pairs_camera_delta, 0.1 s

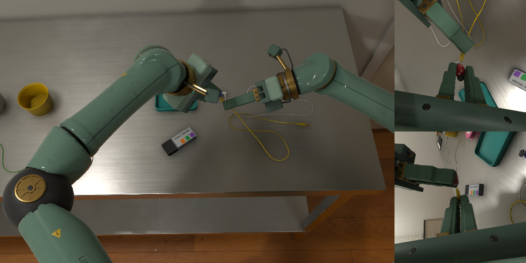R 73 -62 821, -92 29 25, 25 -7 97, 4. L 34 -86 818, 52 12 85, -59 77 25, 14. Camera 811, -5 -44 -90

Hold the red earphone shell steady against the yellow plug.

R: position x=+0 y=+0 z=+0 rotation rx=-0.2 ry=-0.2 rz=+0.1 grip=-4 | L: position x=+0 y=+0 z=+0 grip=-14
